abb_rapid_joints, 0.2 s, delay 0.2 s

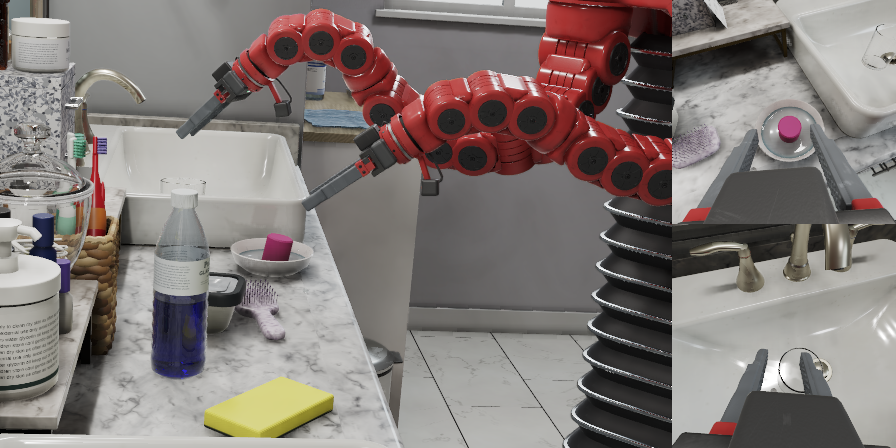R joints 8 21 30 18 14 -34 24, 562 -676 1055, 27 -64 -72, -93 -35 -4, 36. L joints 5 24 -27 10 2 -24 -20, 663 -324 1020, 35 -69 -63, -89 -45 0, 58. Torso joints 629. Camera 1957 628 1400, -79 -56 -25, -59 80 7
T_ROB_R: MoveAbsJ [7.7,21.4,29.8,18.1,14.5,-34.0,23.8], vmax, fine, tool0;
T_ROB_R: g_MoveTo 35.8;
T_ROB_L: MoveAbsJ [4.6,24.4,-27.4,10.1,2.0,-23.8,-20.3], vmax, fine, tool0;
T_ROB_L: g_MoveTo 58.5;
Set_torso [629.1];

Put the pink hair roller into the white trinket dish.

Stop;
